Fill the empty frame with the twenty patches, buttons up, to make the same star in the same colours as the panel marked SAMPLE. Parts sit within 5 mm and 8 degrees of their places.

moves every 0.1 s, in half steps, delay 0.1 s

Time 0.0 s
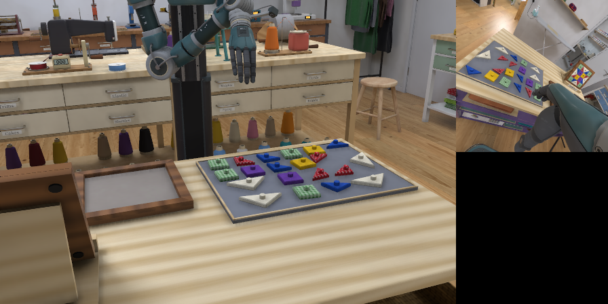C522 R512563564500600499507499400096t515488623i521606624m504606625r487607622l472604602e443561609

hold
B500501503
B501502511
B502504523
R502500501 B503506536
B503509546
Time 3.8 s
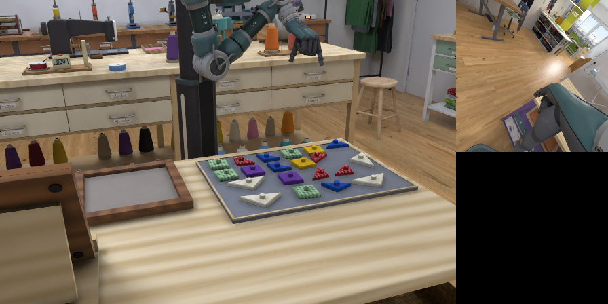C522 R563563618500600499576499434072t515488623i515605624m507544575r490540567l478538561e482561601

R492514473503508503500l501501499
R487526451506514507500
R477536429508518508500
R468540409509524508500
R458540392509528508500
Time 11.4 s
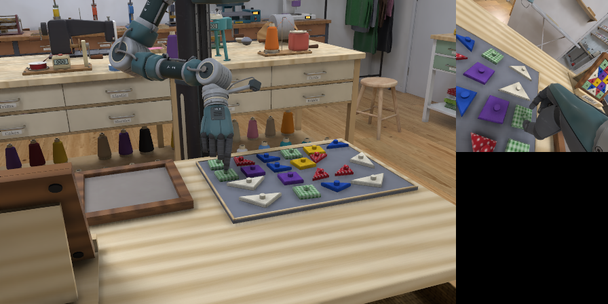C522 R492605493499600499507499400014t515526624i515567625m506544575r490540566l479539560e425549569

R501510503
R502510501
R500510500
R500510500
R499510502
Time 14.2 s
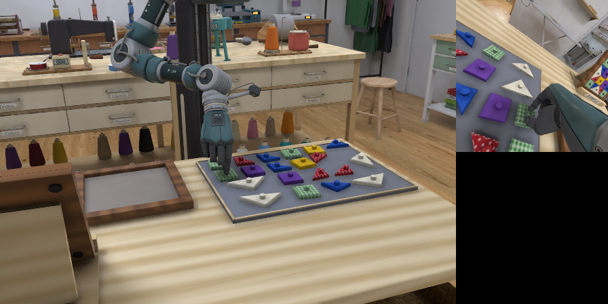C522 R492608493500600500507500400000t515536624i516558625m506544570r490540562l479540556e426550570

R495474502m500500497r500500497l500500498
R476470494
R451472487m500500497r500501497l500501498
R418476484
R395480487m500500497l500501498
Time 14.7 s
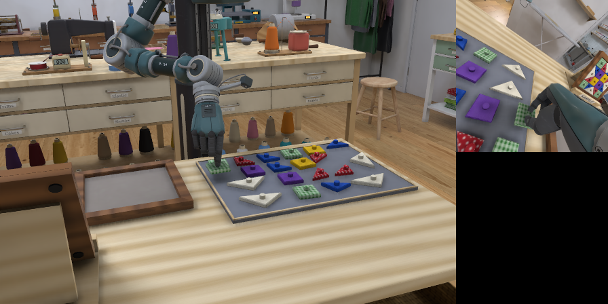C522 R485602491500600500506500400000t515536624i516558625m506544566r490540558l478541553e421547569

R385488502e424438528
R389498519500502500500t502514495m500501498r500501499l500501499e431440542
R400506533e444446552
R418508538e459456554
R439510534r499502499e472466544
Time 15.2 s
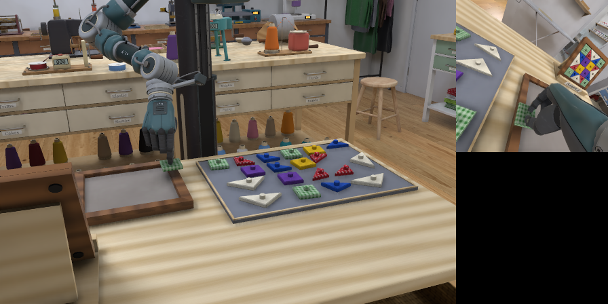C522 R455601494500600500505500400001t515536624i516558625m507545563r490541556l478542551e403532578

R459510528e484478532
R479508517499502502500e492490518
R492506508
R501506503
R502504501500500500500
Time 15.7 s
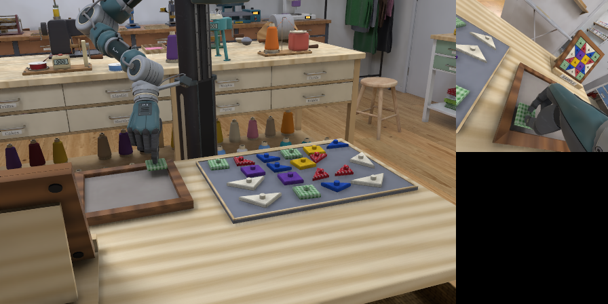C522 R447602499500600500505500400001t515536624i516558625m507545563r490543556l478542551e399527586

hold
R502500501
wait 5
R503500499
hold
hold
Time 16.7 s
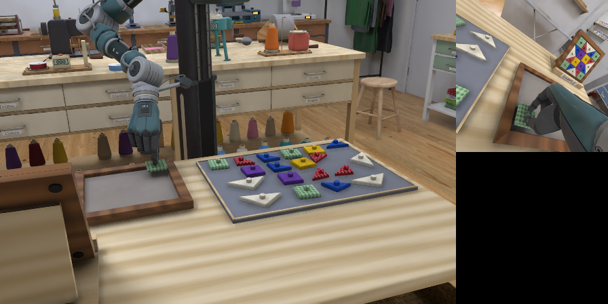C522 R447603499500600500505500400001t515536624i516558625m507545563r490543556l478542551e399527586

hold
R499498502500498500500
R497498503
R497500503500498500500
R498502504500498500500
R501508503
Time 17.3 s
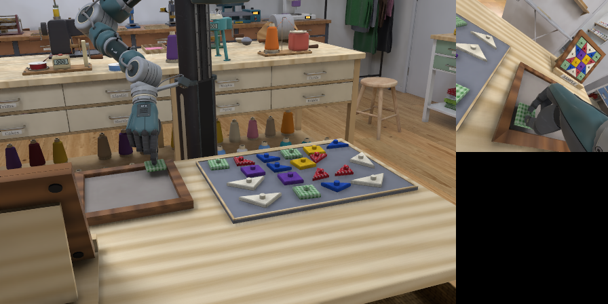C522 R446603500500600500506500400001t515536624i516558625m507545563r490543556l478542551e398526586

R502512501
R503512503
R504510506
R506506507
R506504507
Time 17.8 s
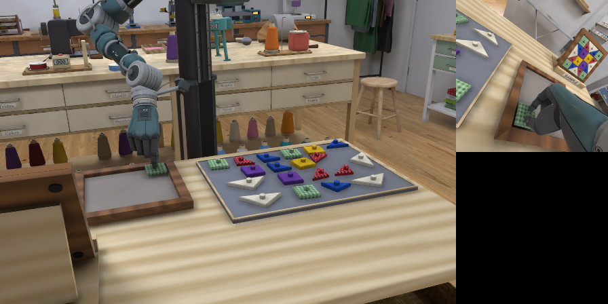C522 R446606501500600500507500400001t515536624i516558625m507545563r490543556l478542551e399527587

R504504506
R503506503
hold
R502502501
hold
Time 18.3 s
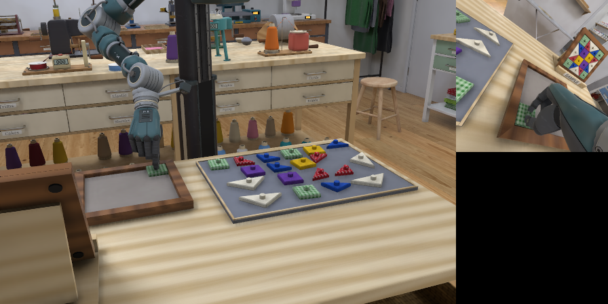C522 R447607501500600500507500400001t515536624i516558625m507545563r490543556l478542551e400528588

hold
Rt501507498i501493498
R502498501t500501500i500499500
Rt500499500i500501500
R502498501t500499500i500502500
R502498501t500498500i500502500
R502496501t500498500i499503500
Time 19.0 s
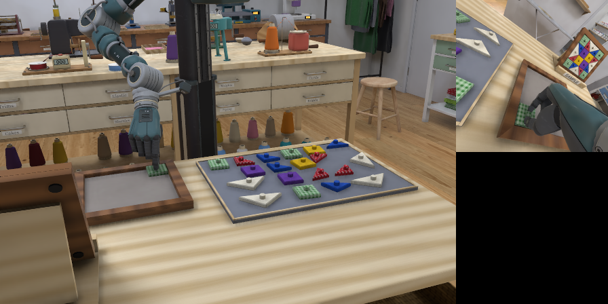C522 R447607501500600500507500400004t515534624i516560626m507545563r490543556l478542551e400528588

R502492501t500498500
R504488502t500498500m500498503r500498504l501498503
R504482502m500499503r500499504l500499503
R506480501m500499507r500498507l501498505
R523482497500498500500m500500505r500500504l500499503
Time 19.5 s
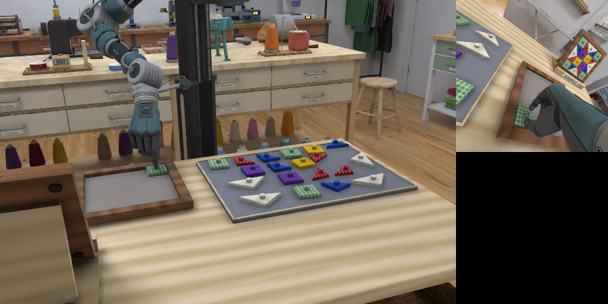C522 R447604501500600500506500400008t515531625i515563626m507544566r490542559l478541554e399527588

R549488493500496500500t500499500r500500504
R584492487500492500500m500500502r500500502l500500502
R613494482499490502500m500500502r500500502
R627496479499490502500m500500502r500500502e555554434
R630498478502490501500m499500502l501500501e562552429
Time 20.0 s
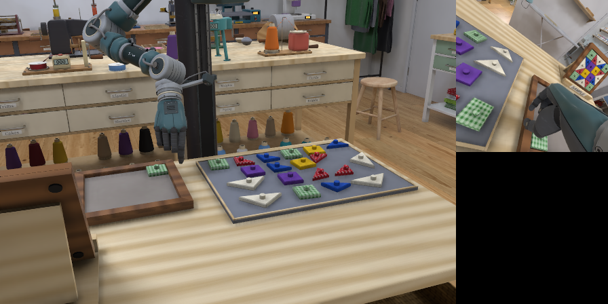C522 R467601498500600499512499401008t515530624i515563626m507543571r490541565l478539558e405534581

R627498479500488500500m499500502r500499501l501500501
R629498480500488500500m500500502
R629498480500490500500l500500501
R629498480500490500500
R627498479500490500500
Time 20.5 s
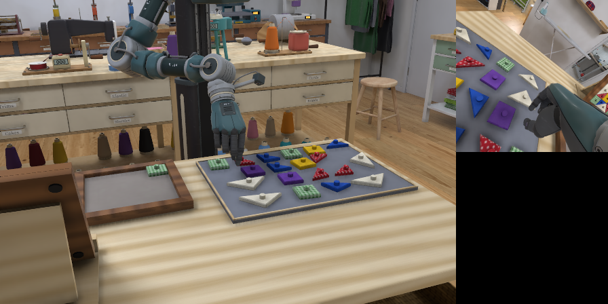C522 R502601492500600500522500403008t515530624i515563626m507543574r490540566l479539559e425548564

R627498479500488500500
R627498479501488498500
R627498479499490497500
R627498479498490499500
R628498482498490499500
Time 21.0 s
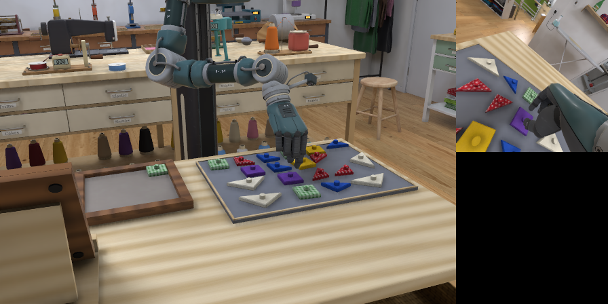C522 R537601486500600500532500405008t515530624i515563626m507543574r490540566l478539559e454555552

R626500481501490498500
R624502480501490498500
R613504482499490497500
R598508486498492499500
R572508490498494499500
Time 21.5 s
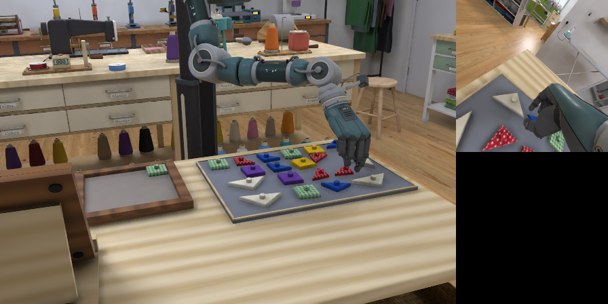C522 R570602481500600500542500409008t515530624i515563626m507543574r490540566l478539559e484551545

R549508493
R525508498
R511506500
R504504502
R499502502
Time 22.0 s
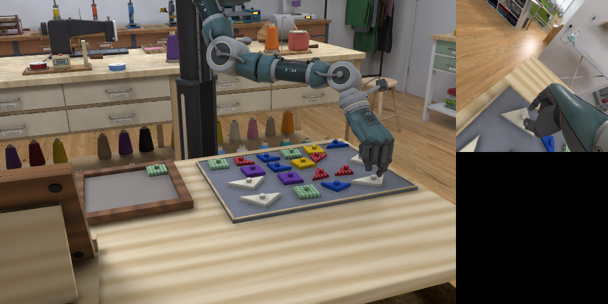C522 R580605479500600500544500410008t515530624i515563626m507543574r490540566l478539559e496546543

R498502504500498500500
hold
R498500504500500500500
hold
R499498502
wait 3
R498498504
R496496505
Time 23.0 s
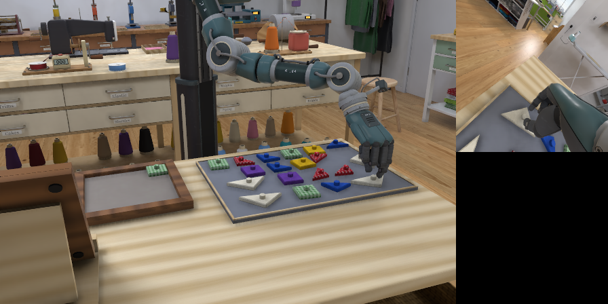C522 R579605479500600500544500410008t515530624i515563626m507543574r490540566l478539559e496546543

hold
hold
R501498503
hold
R503498503
R504498506
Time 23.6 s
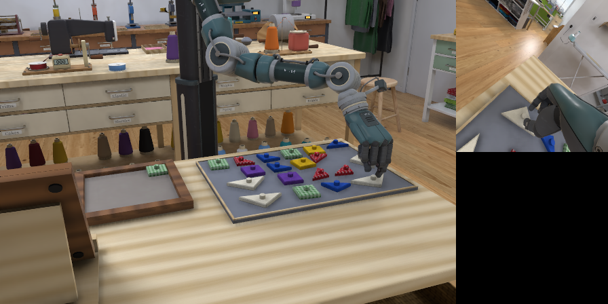C522 R579605479500600500544500410008t515530624i515563626m507543574r490540566l478539559e496547543

R504502506
R502506505
R501510503
R501514503
R501512503
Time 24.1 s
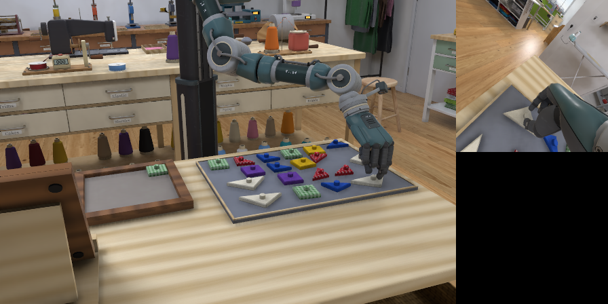C522 R580607480500600500544500410008t515530624i515563626m507543574r490540566l478539559e497546543

R500510504
hold
R498502504
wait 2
Rt501505500i501494500
hold
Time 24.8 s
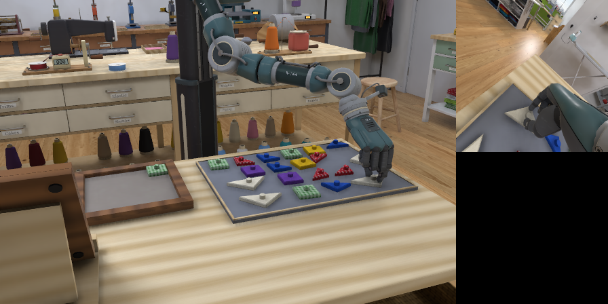C522 R580608480500600500544500410008t515530624i515563626m507543574r490540566l478539559e498546543

R499504502t500506500i501493500
Rt500500499i501493500
Ri501493499
Rt501506498i501495498
Rt501514497i501492497m500500498r500500498l501500498
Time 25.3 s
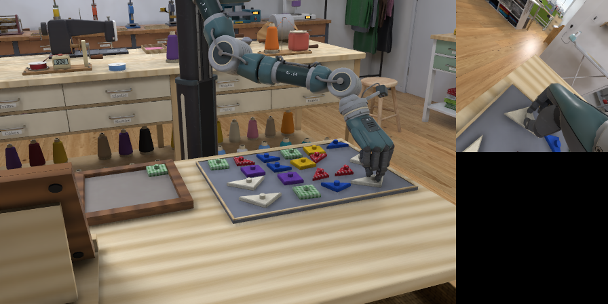C522 R580608480500600500544500410004t515530624i516555626m507543574r490540566l478539559e498546543

Rt502520495i502488495m500500497r500500497
R498500505i502487495m500500497r500500497l501500497
R498496504t502517495i503486494m500500497r500500497
R499488502m500500497r500500497l500500498
R498476504m500500497r500500497l500500498
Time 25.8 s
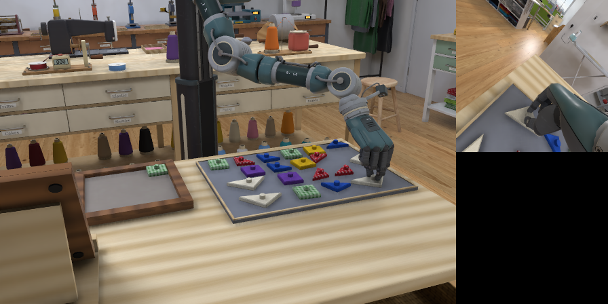C522 R580608480500600500544500410001t515534625i517556626m507544570r490540562l479539556e498546543

R486468498e481500488
R464466488i501485494m500500497r500501497l500501498
R432468475
R400474463500502500500t503511497i501489496m500500497r500501497l500501498
R380480461t503510497i501491497m500500497r500501498l500501498
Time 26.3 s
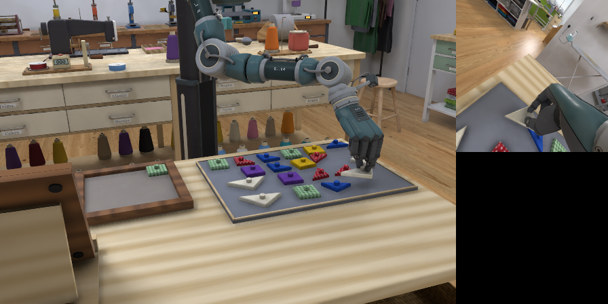C522 R570601476500600500544500410001t514534625i516556626m507544566r490541558l478541553e489548541

R374486463500502500500t503511497i502489497m500501498
R374492469500502500500t503513496i502488496m500501498r500501499l500501499
R375496476500502500500t502514496i502486495r500501499
R375498480500502500500
R377498488500502500500r499501499e396482503
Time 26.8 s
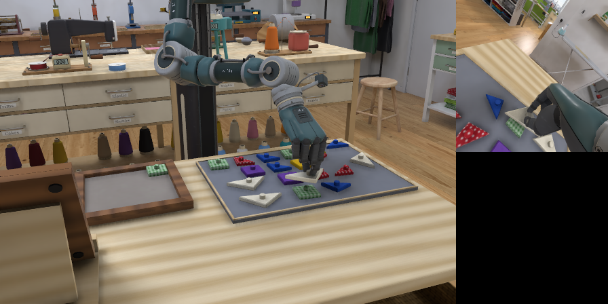C522 R536599466500600500542500409002t515534625i516556626m507545563r490542556l478542551e462549539

R378498495499504502500t502514495e396476507
R378498499e400474515
R379498506500502500500
R381498513500502500500t502515495i503485494
R380498520500502500500
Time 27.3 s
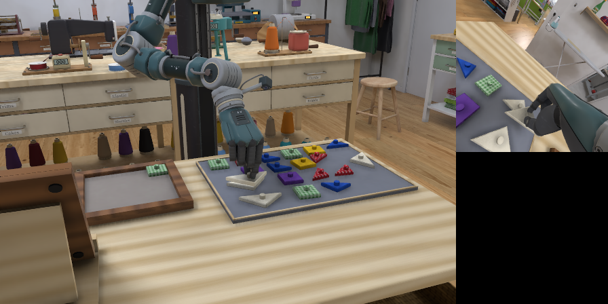C522 R503599465500600500539500408002t515534624i516556626m507545563r489543556l478542551e435543543

R382500525500502500500
R383500532500502500500
R383500538
R385500544500502500500
R384502550500504500500
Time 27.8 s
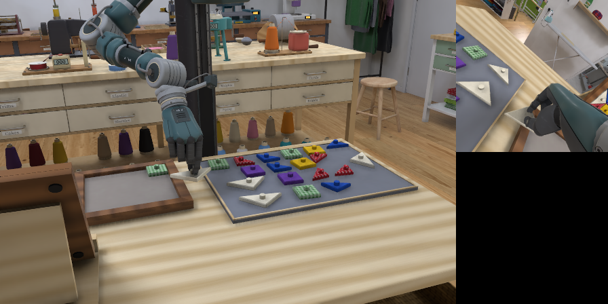C522 R470599472500600500537500407001t515534624i517556626m507545563r489543556l478542551e411532555

R386504557e436444566
R388504562e441438564
R394506563502502501500
R405510559500504500500e471468570
R424510550e489492570
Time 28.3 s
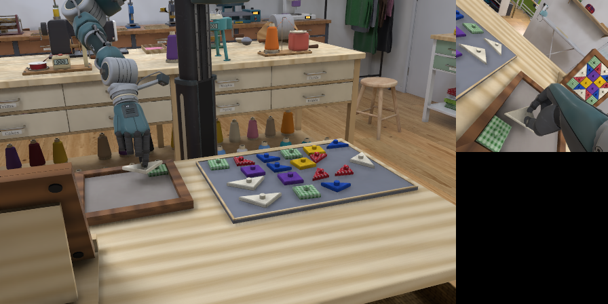C522 R439599487500600500535500406001t515534624i517556626m507545563r489543556l478542551e395518573

R446510540499502502500e500504555
R467508525e503506532
R486508511e504510515
R497506503e506512507
R502504501e509516504
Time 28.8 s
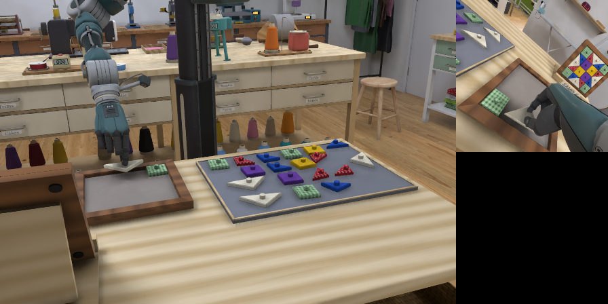C522 R428602495500600500533500406001t515534624i517556626m507545563r489543556l478542551e394518587

R502502501e509514504
Re509514504
hold
hold
hold
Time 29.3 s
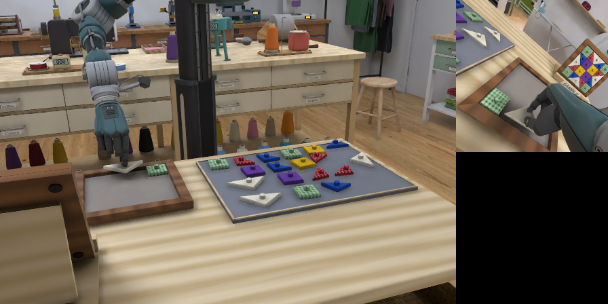C522 R428602495500600500533500406001t515534624i517556626m507545563r489543556l478542551e396522589

hold
R504500500
R506500501
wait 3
R501504503500504500500
R501510503500508500500
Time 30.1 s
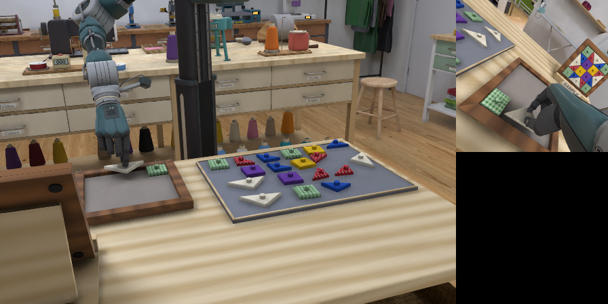C522 R428602495500600500533500406001t515534624i517556626m507545563r489543556l478542551e396522589

R501514503
R502514501t503515495
R503512503
R504510506
R503506508
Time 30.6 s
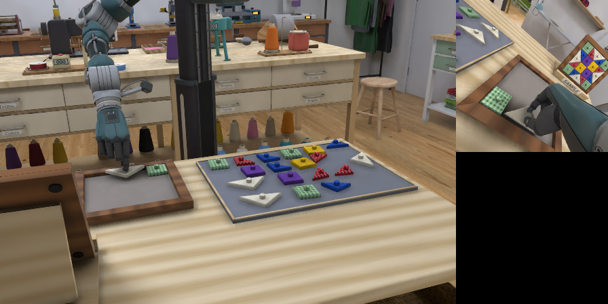C522 R428606496500600500530500405001t516534624i517556626m507545563r489543556l478542551e398525590

R503504508
R502504505
R502508501
Rt502513496i501487495
Rt502508498i500491497
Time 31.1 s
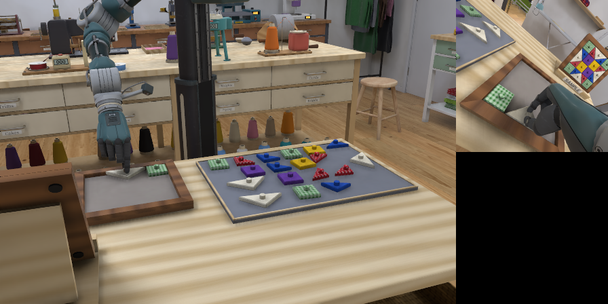C522 R428607497500600500530500405001t516534624i517556626m507545563r489543556l478542551e399526591

Rt502510497i501490496
Rt503512497i502488496
Rt502509498i501491497
Rt500503499i500497499
R502500501t500499500i500501500
Rt500498500i500501500
Rt500498500i500502500
R504498502t500497500i499502500
R504496502t500495500i499506500m500500502r500499501l500499501
R502492501r501497503l500500503
R502488501t500499500m500499507r500498506l500499504
